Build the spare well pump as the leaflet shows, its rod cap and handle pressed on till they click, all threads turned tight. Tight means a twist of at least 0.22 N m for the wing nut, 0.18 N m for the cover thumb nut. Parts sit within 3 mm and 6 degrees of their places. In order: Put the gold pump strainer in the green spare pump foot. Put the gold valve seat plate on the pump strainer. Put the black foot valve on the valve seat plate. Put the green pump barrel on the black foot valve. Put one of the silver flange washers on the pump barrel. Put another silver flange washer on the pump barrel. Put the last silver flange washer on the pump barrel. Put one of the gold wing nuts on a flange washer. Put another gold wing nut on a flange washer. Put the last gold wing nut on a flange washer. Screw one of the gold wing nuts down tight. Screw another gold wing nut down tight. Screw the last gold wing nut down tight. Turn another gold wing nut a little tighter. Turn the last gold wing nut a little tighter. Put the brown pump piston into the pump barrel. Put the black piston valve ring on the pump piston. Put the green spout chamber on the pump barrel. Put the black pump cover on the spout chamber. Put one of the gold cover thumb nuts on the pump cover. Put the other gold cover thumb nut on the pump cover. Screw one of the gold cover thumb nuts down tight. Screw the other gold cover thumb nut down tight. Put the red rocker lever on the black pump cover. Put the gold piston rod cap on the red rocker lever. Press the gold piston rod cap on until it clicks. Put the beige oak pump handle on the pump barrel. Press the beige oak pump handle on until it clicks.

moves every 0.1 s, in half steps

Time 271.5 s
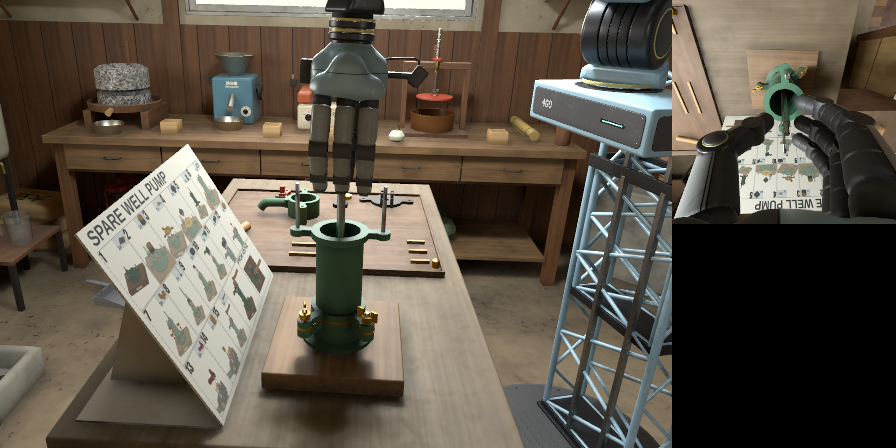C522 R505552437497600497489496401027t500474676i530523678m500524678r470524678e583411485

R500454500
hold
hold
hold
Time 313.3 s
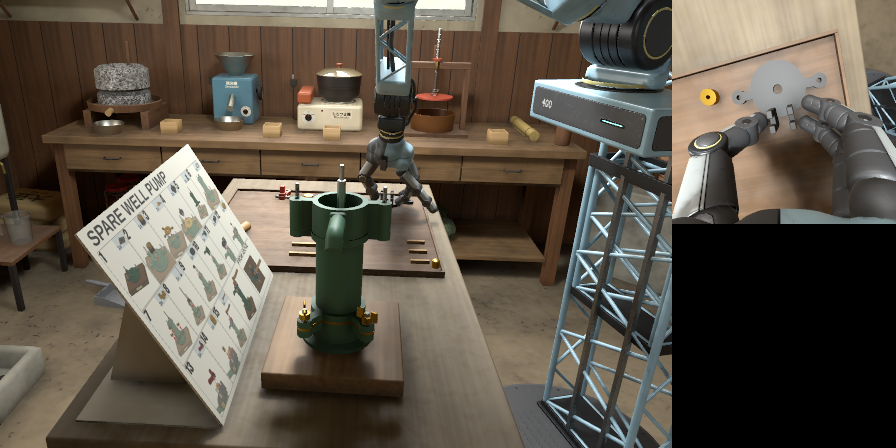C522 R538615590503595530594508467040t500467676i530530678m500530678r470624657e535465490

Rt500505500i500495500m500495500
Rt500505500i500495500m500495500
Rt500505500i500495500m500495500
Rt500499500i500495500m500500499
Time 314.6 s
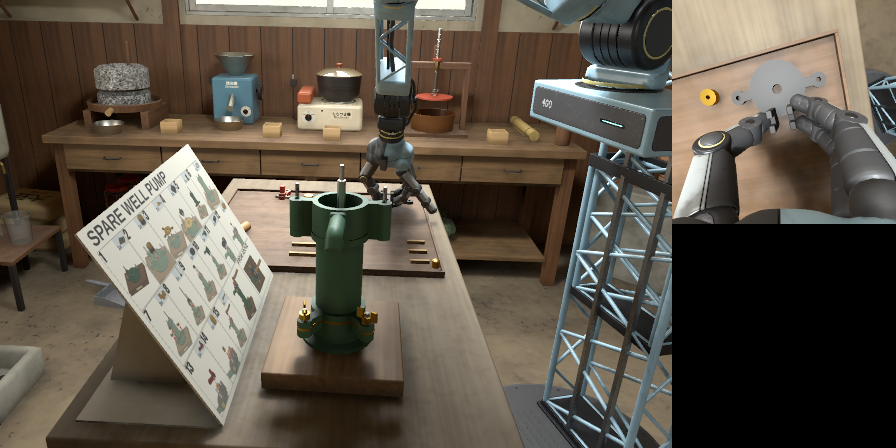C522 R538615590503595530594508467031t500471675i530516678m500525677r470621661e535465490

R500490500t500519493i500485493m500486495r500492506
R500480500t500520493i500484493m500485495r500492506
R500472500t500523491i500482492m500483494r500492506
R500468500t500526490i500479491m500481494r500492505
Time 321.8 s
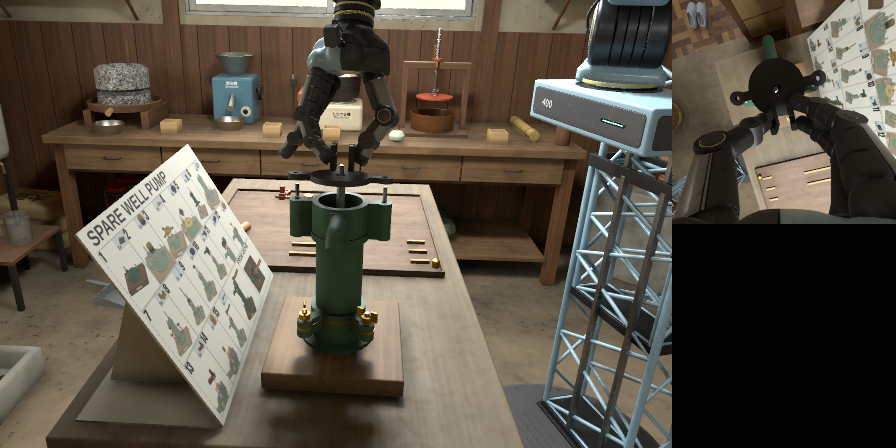C522 R505548448494593465407507536030t500472675i530516677m500525677r470606672e602416460

R500516498
hold
hold
hold
hold
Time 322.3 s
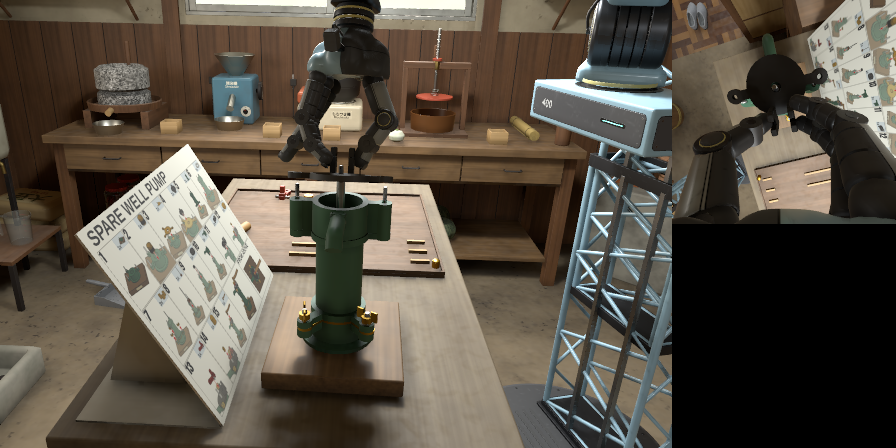C522 R505549448494593465407507536030t500472675i530515677m500525677r470606672e602417460

Rt500526490i500480492m500479492
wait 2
R500502498
R502494498
R502490498
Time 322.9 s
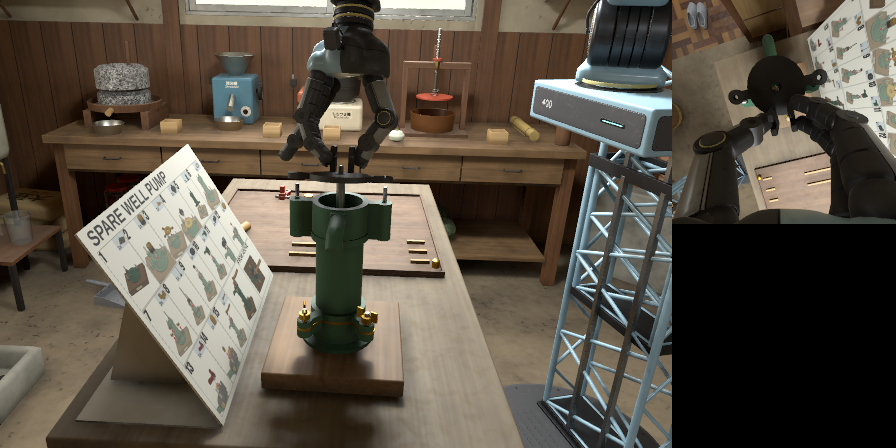C522 R505549448494593465407507536030t500473675i530516677m500525677r470606672e602416461

R500488498
R500488500
hold
R500494502
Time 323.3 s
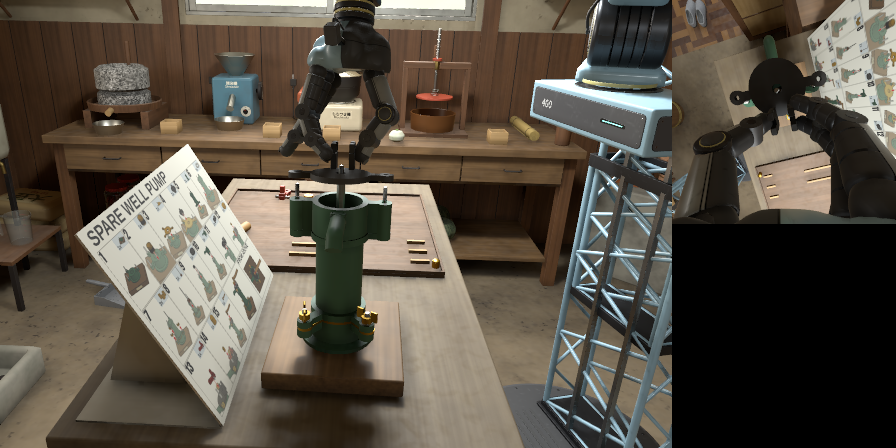C522 R505547448494594466407507536030t500473675i530516678m500525677r470606672e603416461

hold
hold
hold
R500496498512500499500
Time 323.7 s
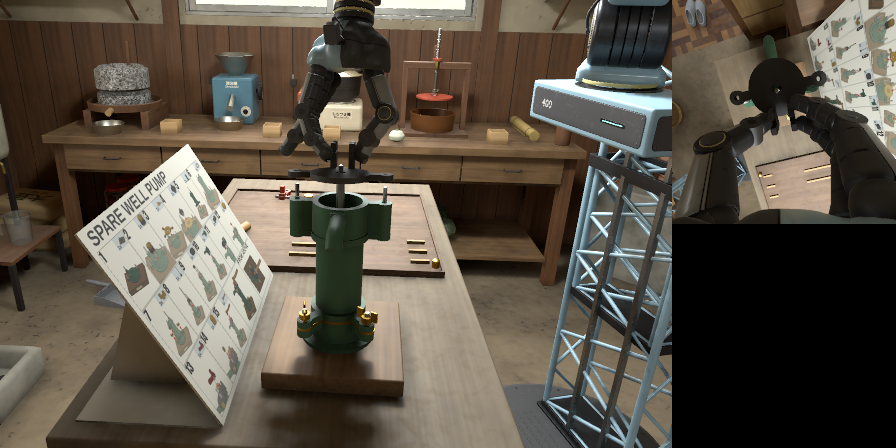C522 R505547448494594466407507536030t500473675i530516678m500525677r470606672e603416461

R500496496524498499500
R501500494518498500500
R500504498
R499506506500500500500
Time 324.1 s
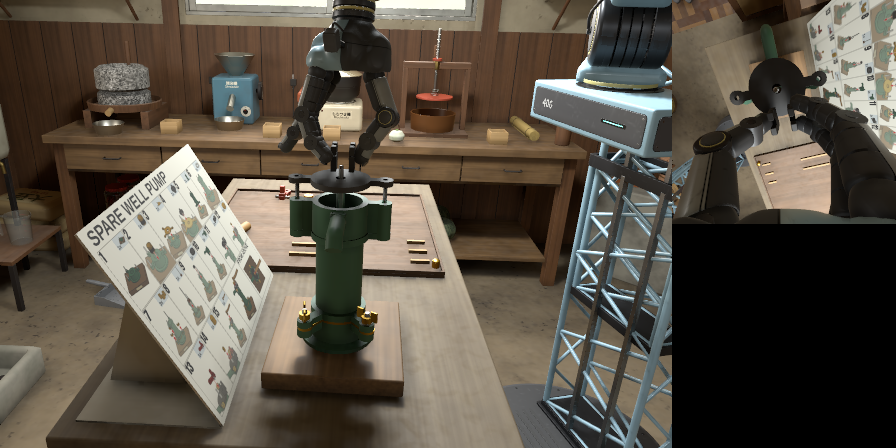C522 R505548447495597478407503536030t500473675i530516678m500525677r470606672e606419455

R500506504
R502508498
R502508498
R500508504t500522491i500493498m500475491
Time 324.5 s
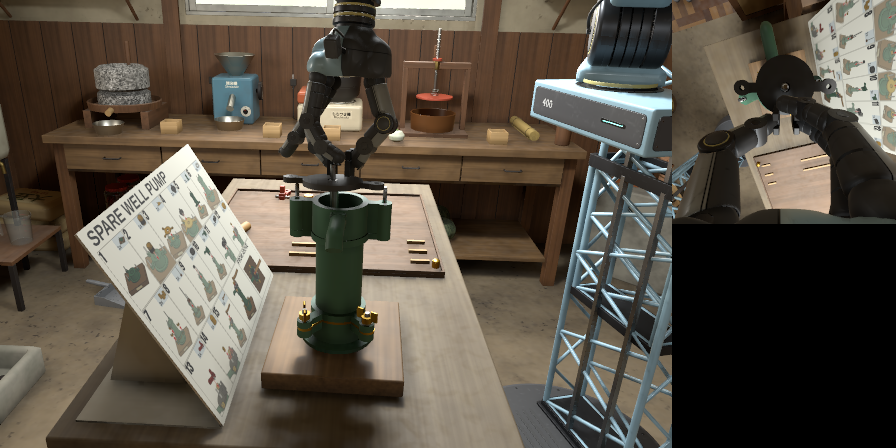C522 R505550447495597478407503536021t500480673i530497670m500525677r470606672e606420454

Rt500522490i500495499m500476492
Rm500473491
Rt500520491i500496499m500472490
Ri500498500m500470489
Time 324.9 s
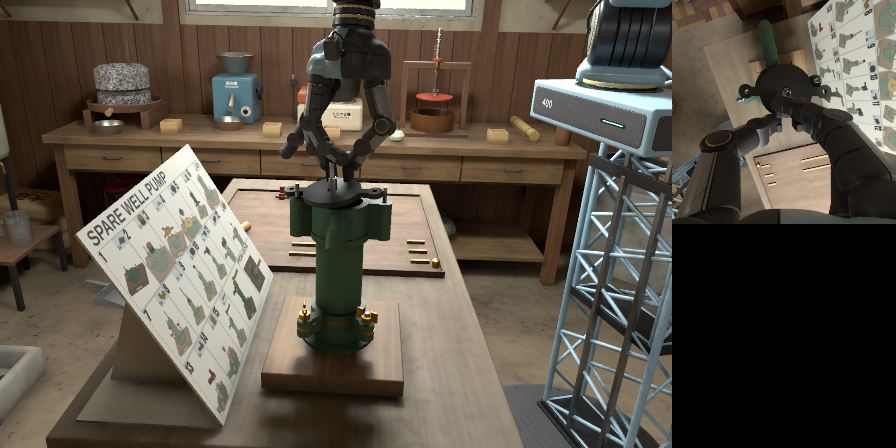C522 R505550447495597478407503536022t500482673i530493669m500528679r470606672e605420455

Rm500469488
Rt500521491m500468488
hold
hold
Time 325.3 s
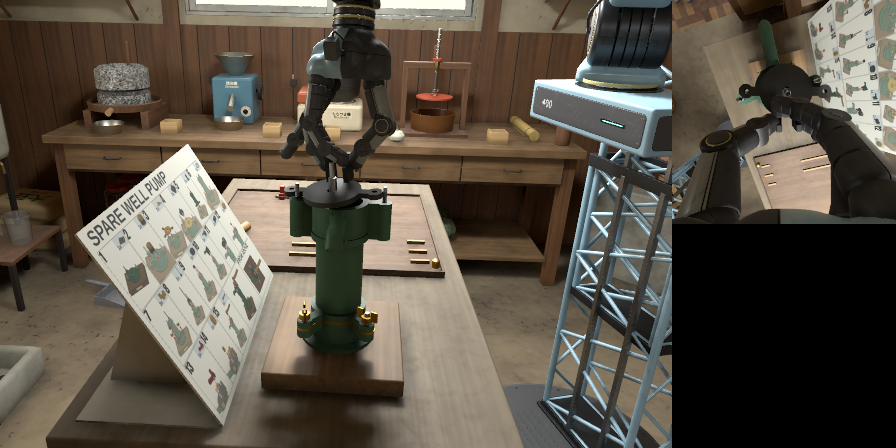C522 R505550447495597478407503536024t500481674i530492669m500528679r470606672e605420455

R498492500
R500484500
R500480502i500501501
R500482502
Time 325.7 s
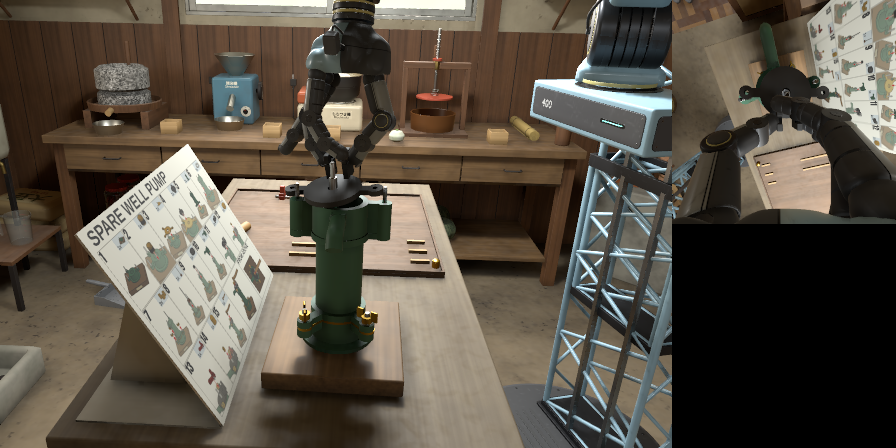C522 R505548447495597478407503536026t500481674i530493670m500530680r470606672e606419455

R500488502m500465486e505502494
R502492502e505504493
Re502500498
R500494502
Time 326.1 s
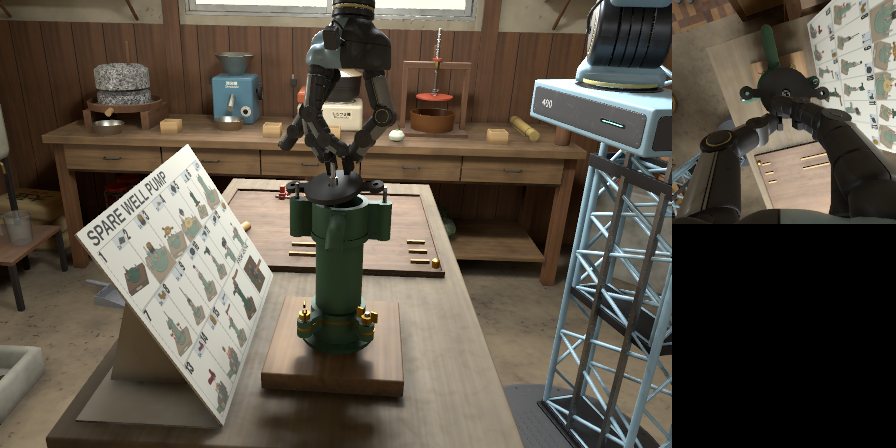C522 R505547447495597478407503536027t500481674i530493670m500531680r470606672e607419454

hold
hold
Rm500463485
hold
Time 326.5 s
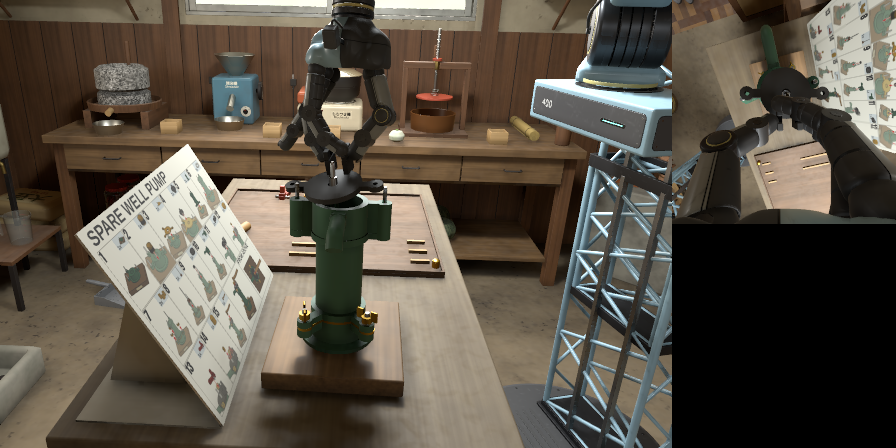C522 R505547447495597478407503536027t500481674i530493670m500531680r470606672e607419454

hold
hold
R506490501501498506500
R510484499503498512500
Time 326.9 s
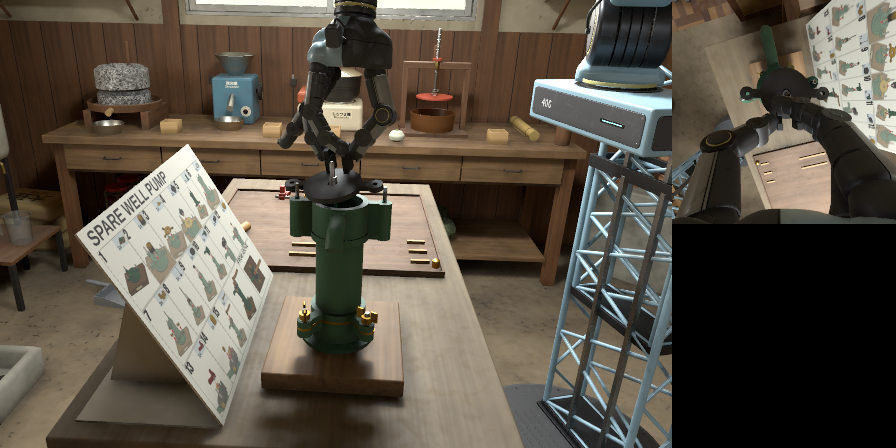C522 R505546447492597478406500535027t500481674i530493670m500531680r470606672e608418455

R515480496504498515500
R513478493505496513500i500502501
R509482495505488509500t500522490i500496498
R502486498506482505500
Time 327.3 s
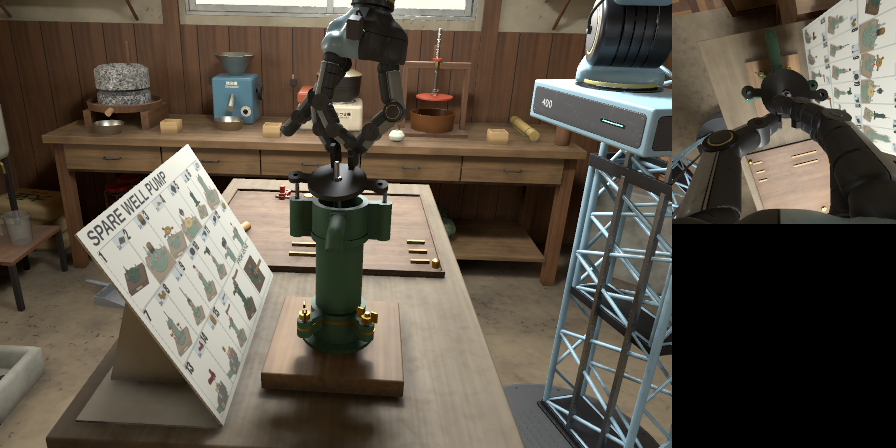C522 R507543446486597481405492529021t500483674i530492670m500527679r470606672e615415456

R500490500502480502500
R498494500500478500500
R498498502500484500500m500465485
R498498500500490500500
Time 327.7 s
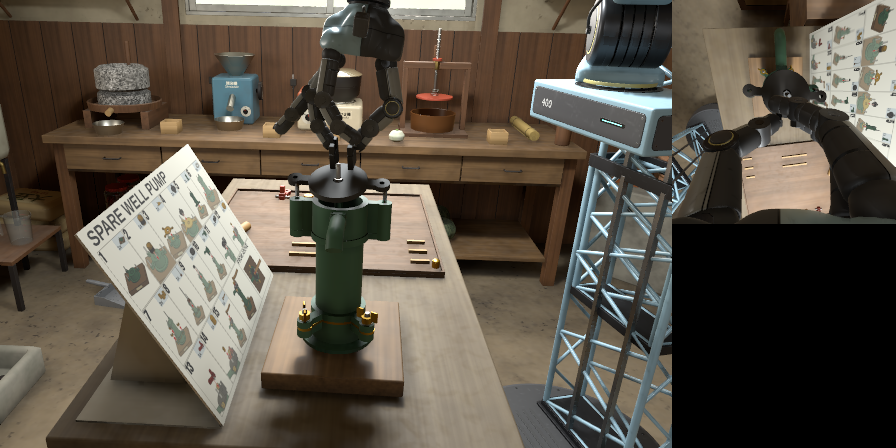C522 R507542446488597480402491516020t500484674i530490669m500528679r470606672e614414458

R500500498500494500500t500522489i500499500m500468488
R500500498500496500500
hold
hold
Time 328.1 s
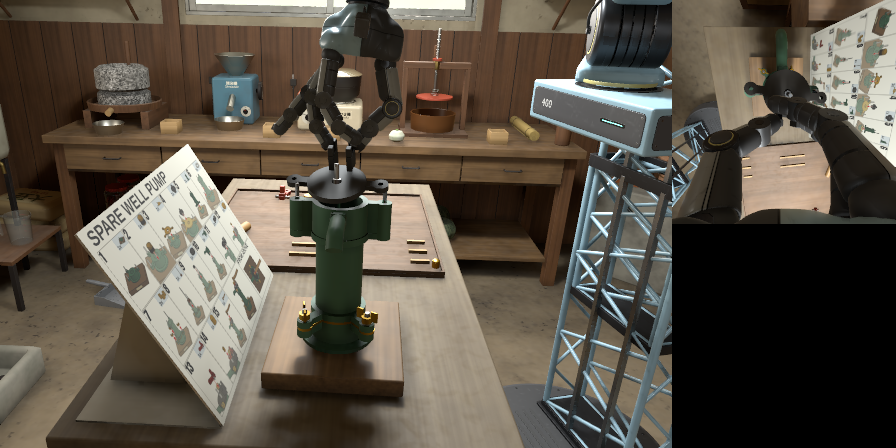C522 R507542446488597480401491514022t500484674i530489669m500529680r470606672e613414458

hold
R504500498500506500500
R506500497500514500500
R511500495500518502500
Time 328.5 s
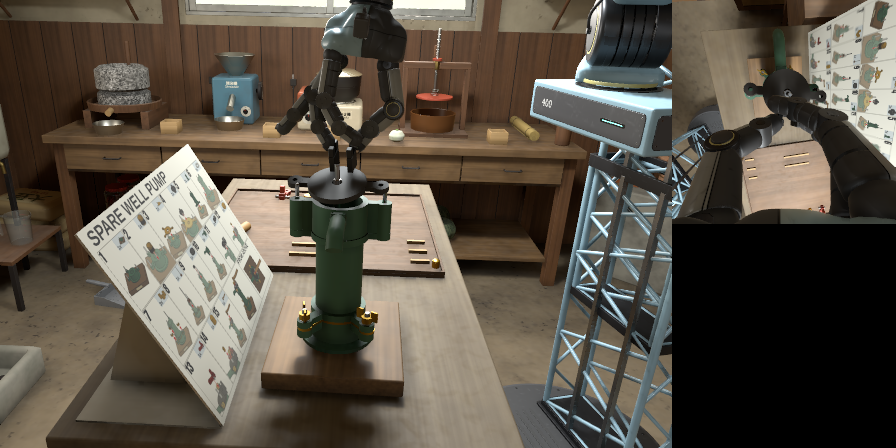C522 R508543445486597481403490522017t500488672i530489669m500527680r470606672e614414458

R513500495498520504500t500520490m500464486
R510506499495516506500t500515493i500498500m500477491e519502494
R510514503493510505500t500512495e510496503
R507520505489504505500t500487507i500518509m500505503r500519485
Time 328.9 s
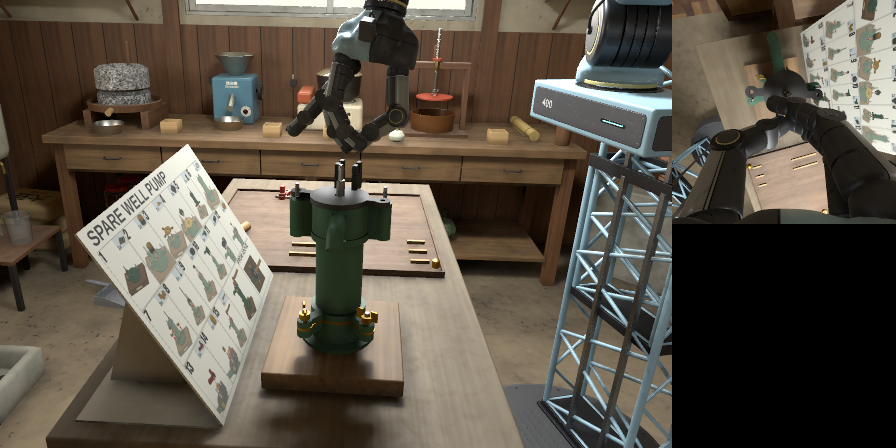C522 R510545445481596479406488532000t500496669i530488669m500513676r470607671e618413457

R503512506492502503500t500490507m500501503
Rt500494506m500499502r500515488
Rm500496501
R500500498t500499501i500508501m500498500
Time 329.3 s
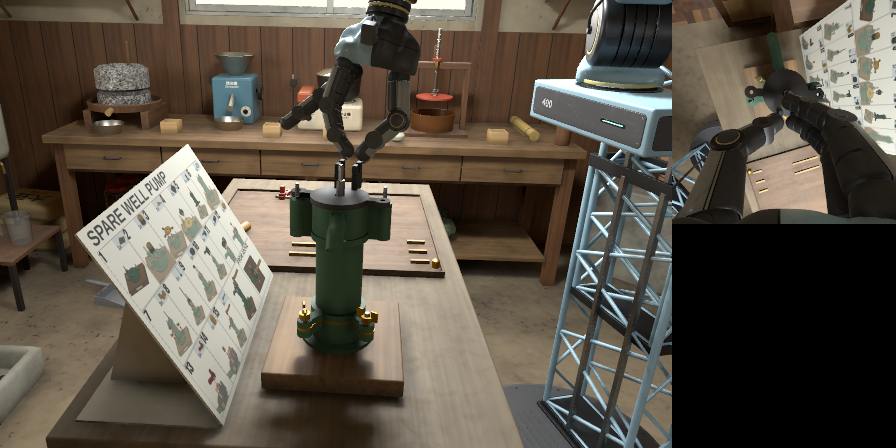C522 R510546445480595476406488533001t500488676i530506677m500512679r470624658e617412460

R498498504494504497500t500495500i500510501m500503500
R495494507487510494500t500491500i500512501m500507500
R495496509479514492500t500489500i500512501m500510500
R495498509477516489500t500488500i500511500m500511500
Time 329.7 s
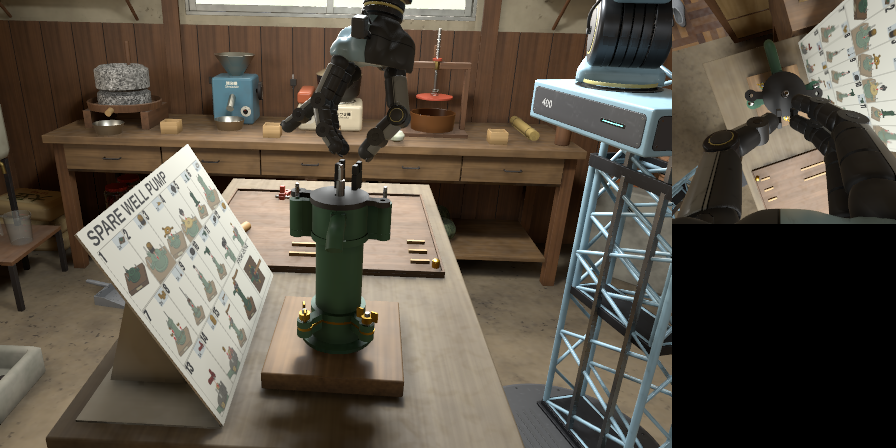C522 R509545446482593467409497541017t500479676i530520679m500519678r470625657e613410464

R493502509477516489500t500488500i500511500m500512500
R495508509477516489500t500488500i500511500m500512500
R495512509481514490500t500488500i500512500m500512500e467506510
R495514507485512492500t500490500i500509500m500509500e471508503
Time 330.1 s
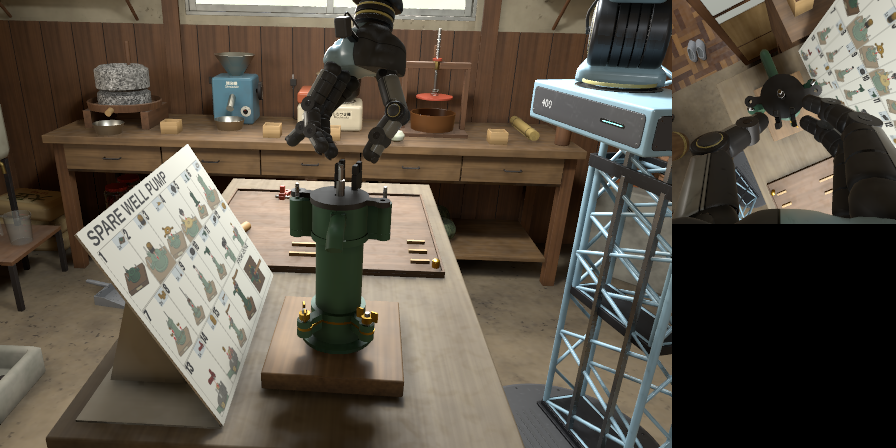C522 R508547448484588455414510551046t500465676i530533678m500534679r470625657e606409468

R498514502488508497500e478508501
R500514502
R502510502
hold
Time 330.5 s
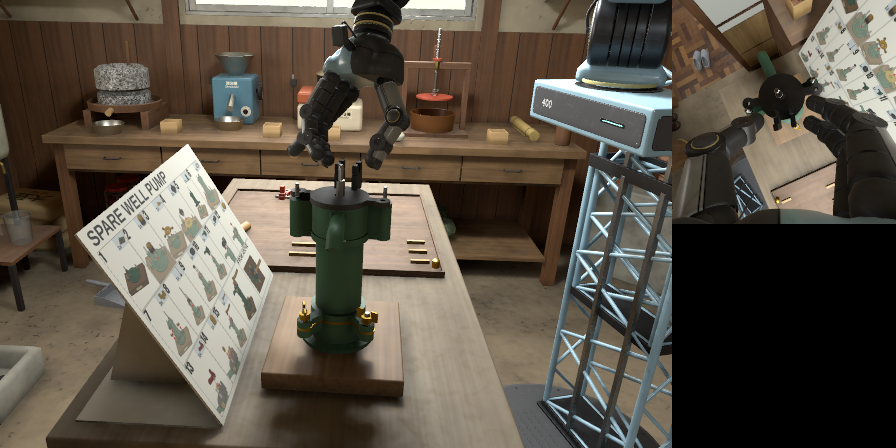C522 R508549448484586452416513552054t500460676i530537679m500537679r470625657e603411468

hold
R500500500
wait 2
R500516502
R500532502
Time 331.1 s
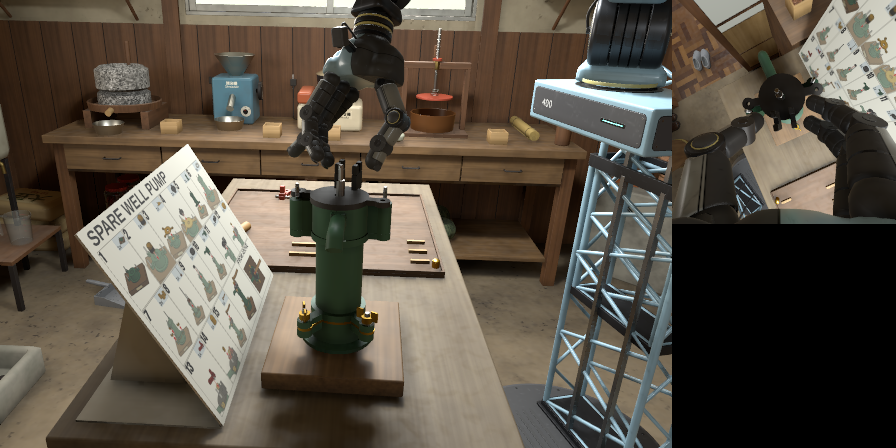C522 R508551448484586453416513552054t500460676i530537679m500537679r470625657e602411467

R498534500500498498500
R500526500
R500514502500500500500
hold
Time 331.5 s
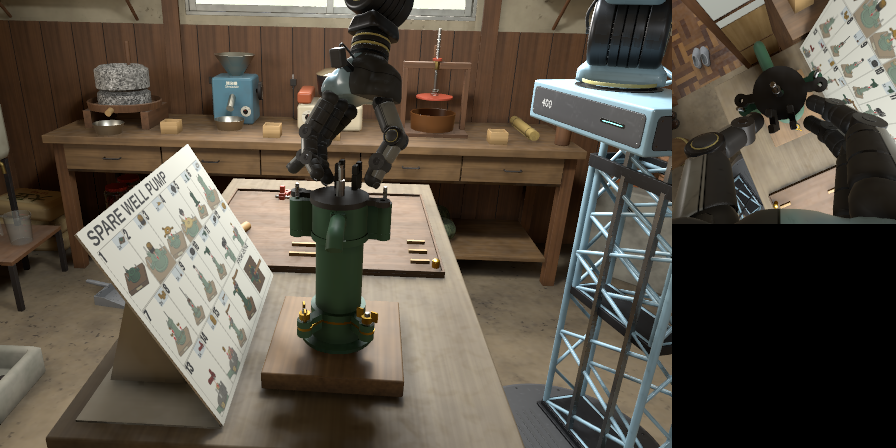C522 R508556448485587453415513551054t500460676i530537679m500537679r470625657e598415465

hold
Rt500503500i500497500m500497500
Rt500506500i500494500m500494500
hold
Rt500506500i500494500m500494500
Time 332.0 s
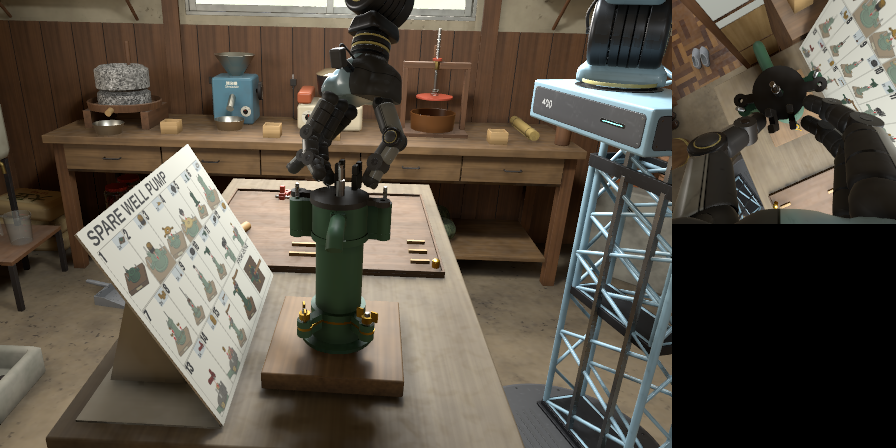C522 R508556448485587453415513552045t500464676i530532678m500533678r470625657e598415465

Rt500506500i500494500m500494500
Rt500506500i500494500m500494500
Rt500506500i500494500m500494500
Rt500501500i500494500m500494500
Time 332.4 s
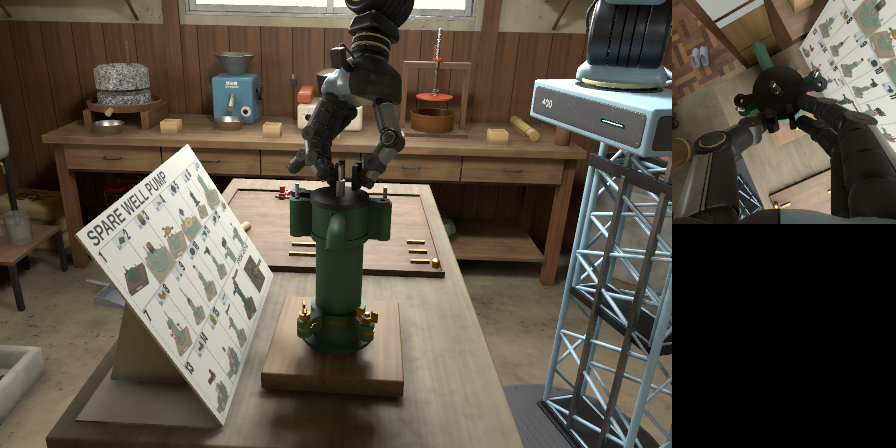C522 R508556448485587453415513552033t500470676i530525678m500527679r470625657e598415465

Ri500494499m500499499
R500500500i500494499
Rt500501499i500495500
Ri500496500
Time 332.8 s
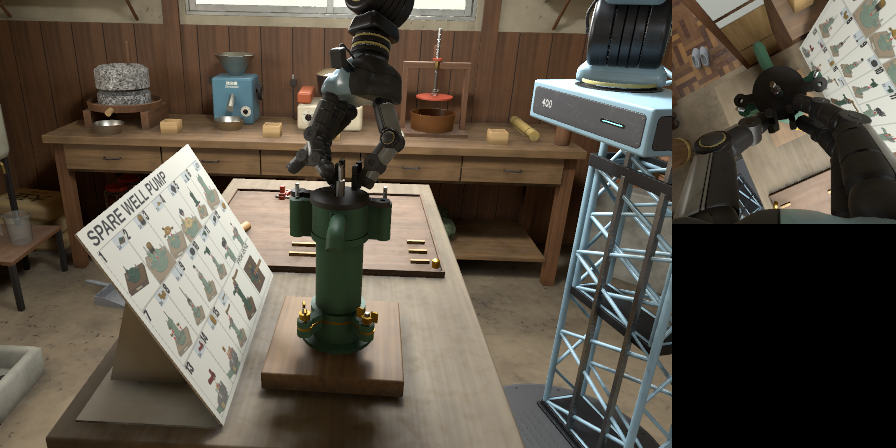C522 R508556448485587453415513552034t500470676i530519678m500527678r470625657e598415465

Rt500502499i500501500
Rt500513496i500493497m500491497r500498502
Rt500523492i500484494m500483495r500495505
Rt500530488i500478491m500477492r500491508
Rt500526489r500492507
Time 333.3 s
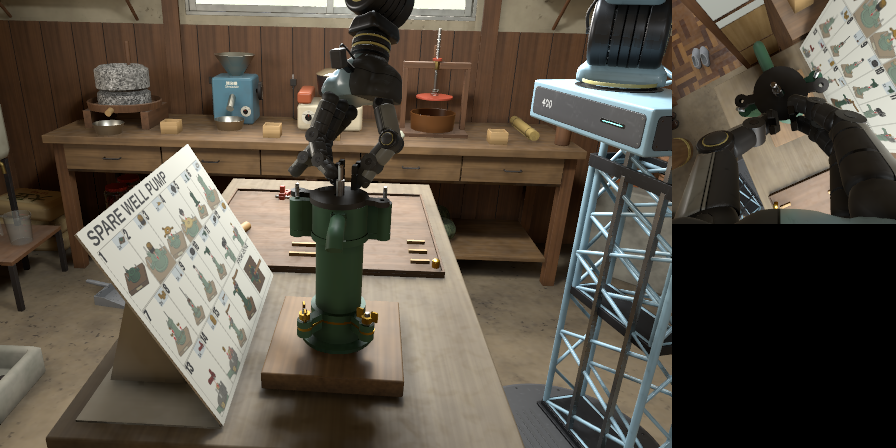C522 R508557448485587453415513552023t500477674i530513676m500523677r470618663e598415465

R500492502t500525489i500482492m500477492r500492506
R500484500r500492506
R500478500
R500476502m500476491r500498501
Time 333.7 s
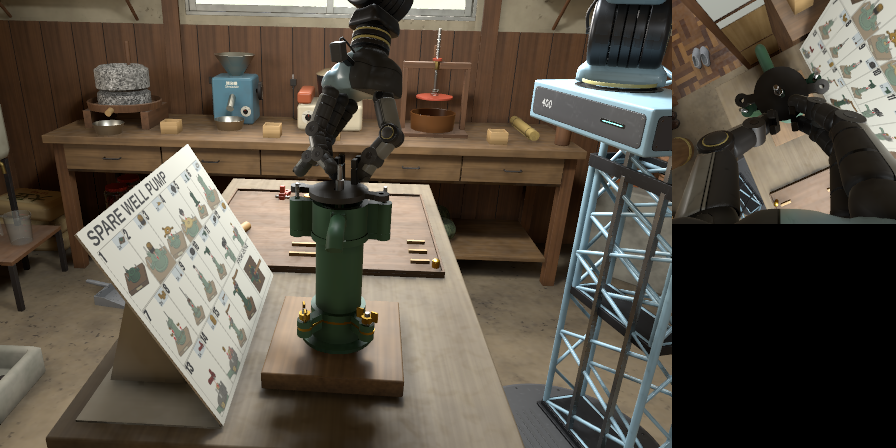C522 R508554448485587453415513552024t500476674i530514677m500524678r470609670e599413466

R500476502e513490506
R500476502
R502482500i500480491r500497502
R500486502i500480490r500495503
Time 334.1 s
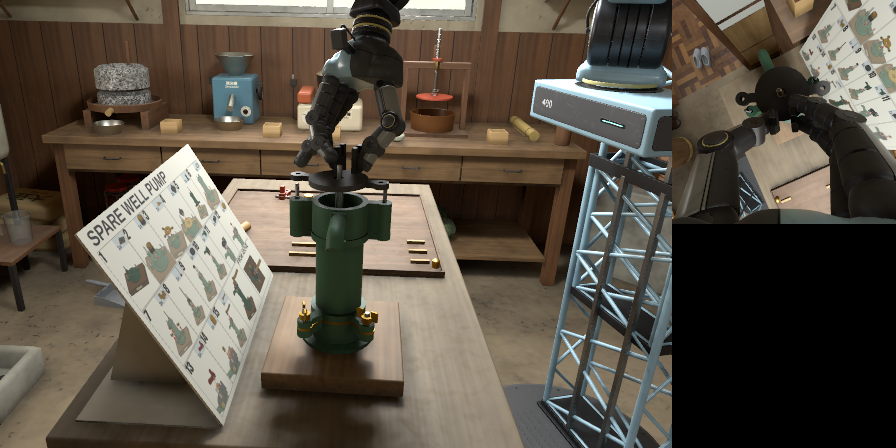C522 R508550448485587453415513552026t500476675i530514678m500525678r470606671e602412467

R500492502
hold
hold
R500496502r500498501
hold
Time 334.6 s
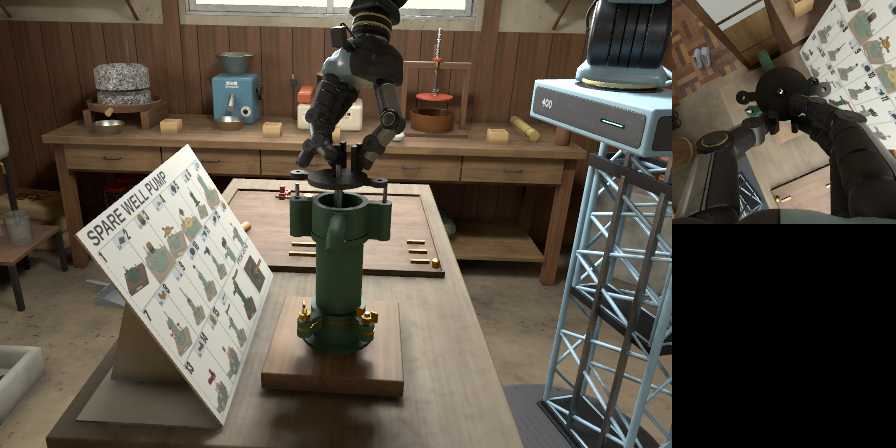C522 R508550448485587453415513552027t500475675i530515678m500525678r470602673e602411468

R500496502498500502500
hold
Rt500527489r500498501
hold
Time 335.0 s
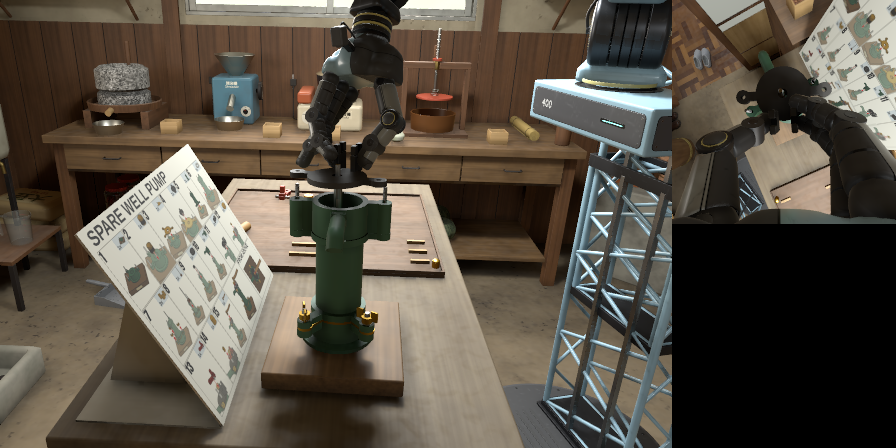C522 R508549448484587452415513552028t500474675i530515678m500525678r470601674e602411468

R500498500502494502500
R498496500504484504500
R496496500504476504500
R492498501502472504500
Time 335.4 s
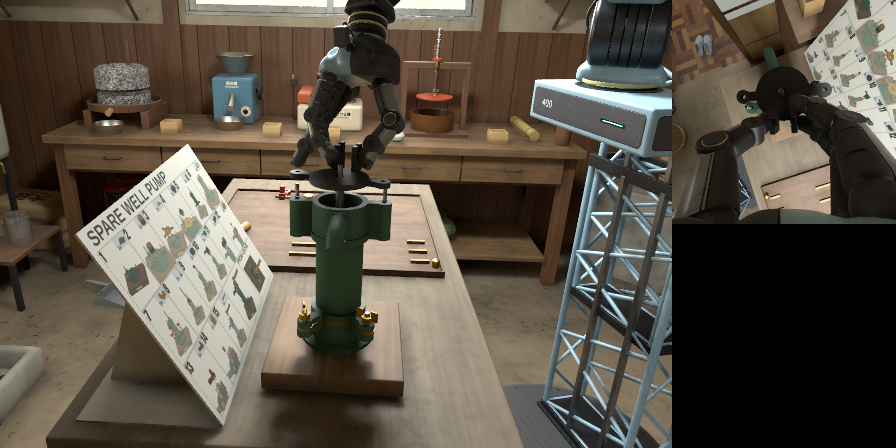C522 R507549448489588453409509540028t500474675i530515677m500525678r470600674e601412468

R490498503500472502500e474514495
R492498503500474500500e475516493
R494498501500480500500e480512500
R496498500498488502500
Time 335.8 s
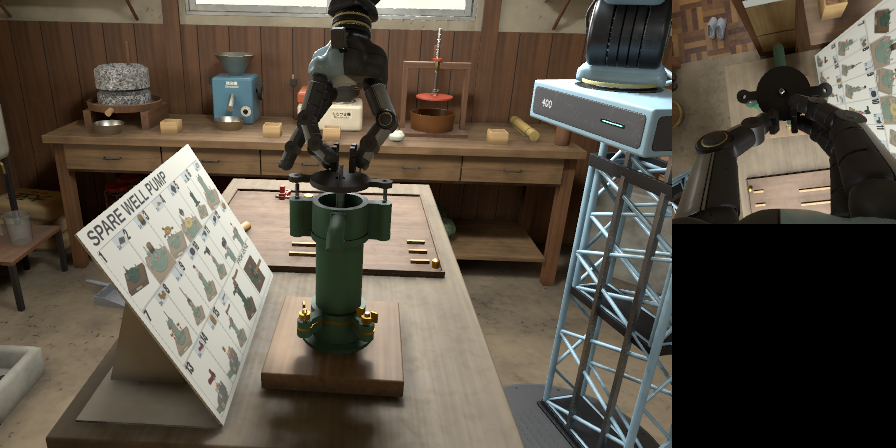C522 R505550448496588453403509523028t500474675i530514677m500525678r470600674e596415467

R498496502498494500500
hold
hold
hold
hold
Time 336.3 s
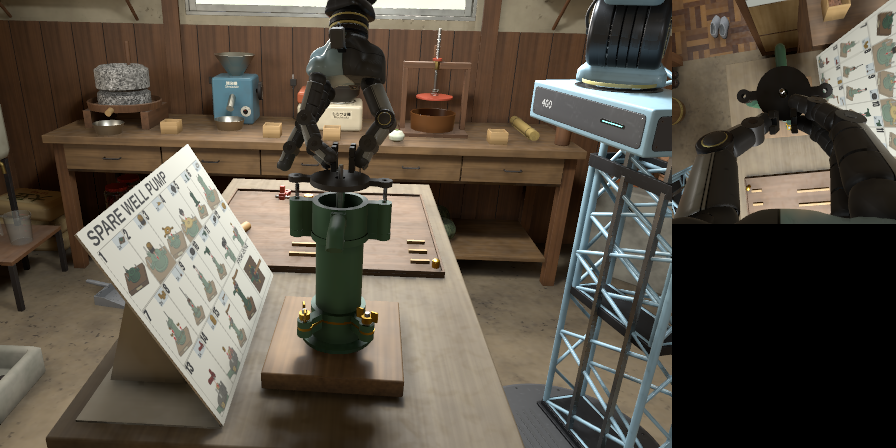C522 R505550448497588452403509522028t500474675i530514677m500525678r470600674e595415467

hold
hold
R500496500500494500500
R500496500500490500500
R498498502
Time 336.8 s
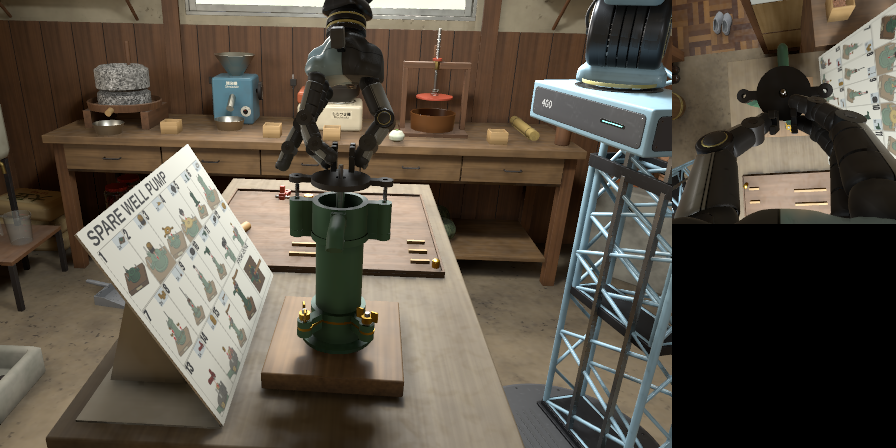C522 R505550448499588453402509518028t500474675i530514677m500525678r470600674e594416467

R500502502
hold
R502502500
R500502500
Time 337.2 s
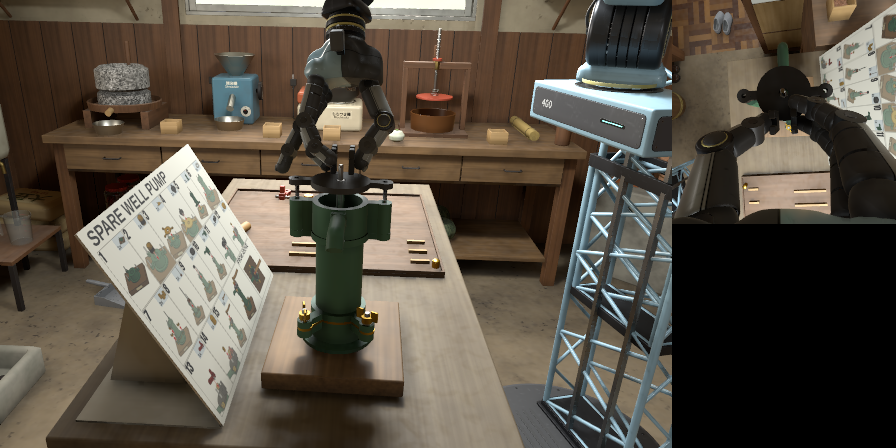C522 R505550448500588453402509518028t500474675i530514677m500525678r470600674e594416467

R500504502
hold
Ri500486493m500475490r500499500
Rt500525488i500491496m500476491
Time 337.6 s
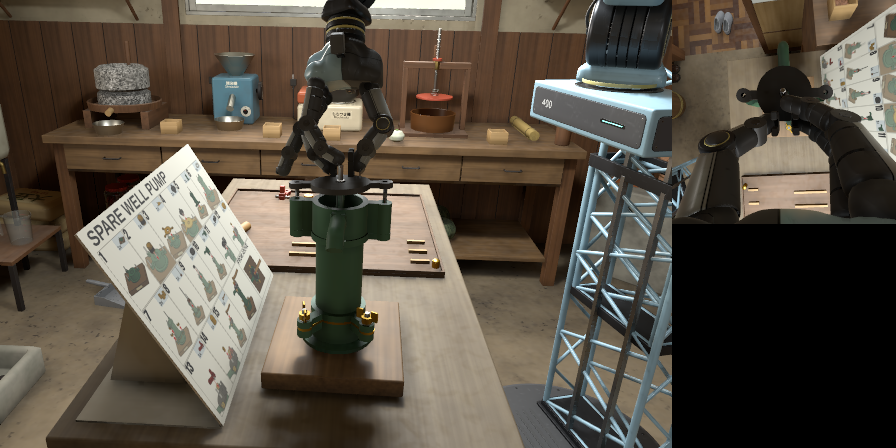C522 R505551448500588453402509517022t500478674i530504672m500524678r470599675e593417467

R500498502i500492497r500498500
Rr500497501
Rr500496502
hold
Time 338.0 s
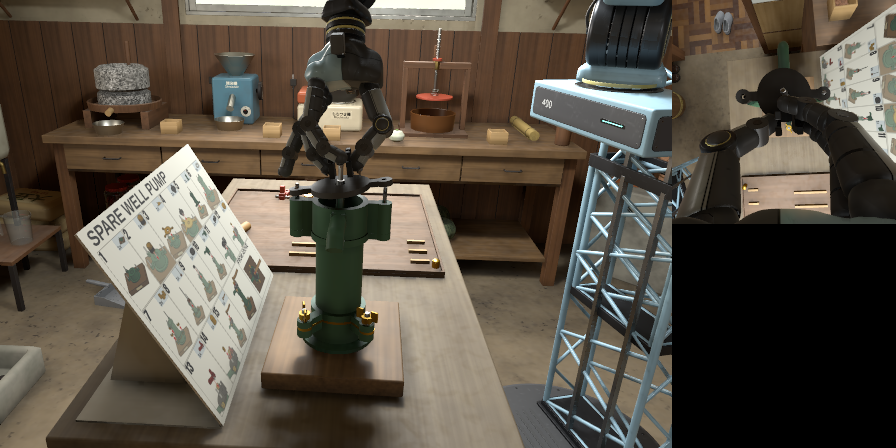C522 R505551448500588453402509517021t500481673i530500671m500526679r470596676e593417467

Rt500522490i500496499m500470488
Rt500519492i500496499m500468487
hold
R498498502500500500500t500520492i500497499m500466486
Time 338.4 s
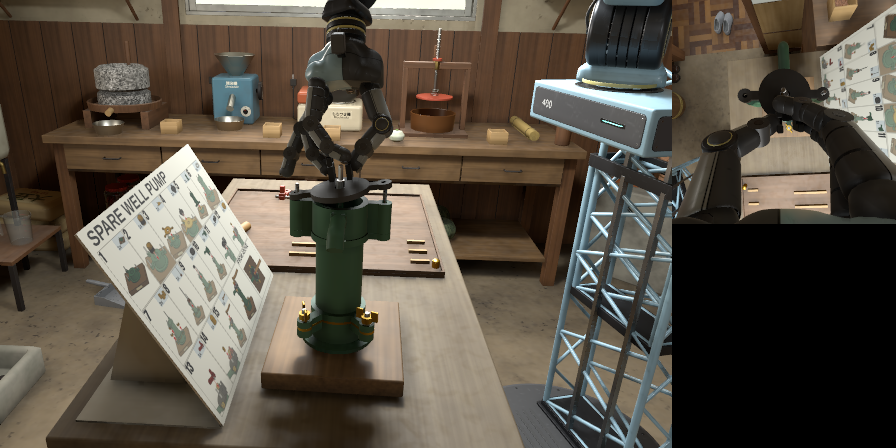C522 R505551448500588452402509517021t500483673i530495670m500527679r470594677e593416467

hold
Rt500522490m500469489
hold
hold
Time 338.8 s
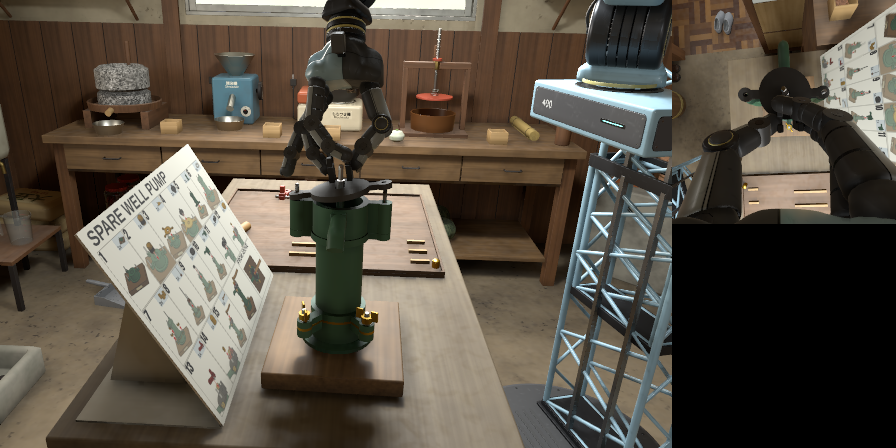C522 R505551448500588452402509517020t500484673i530493669m500528680r470594677e593416467

Rt500523489i500498500m500468488
Rm500467487
R496500496i500498499
hold
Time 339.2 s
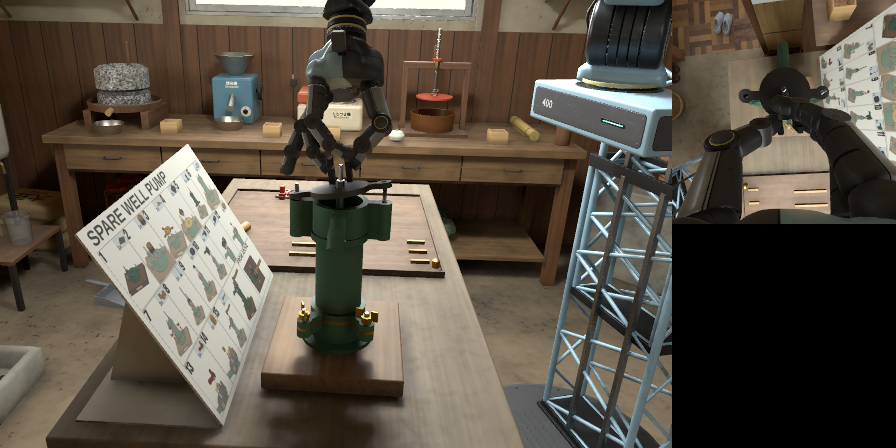C522 R506551448499588452402509517018t500486673i530492669m500527680r470594677e593416467

hold
hold
R496510496502502498500t500510496i500501501m500486495r500502499
Rt500498501m500502500
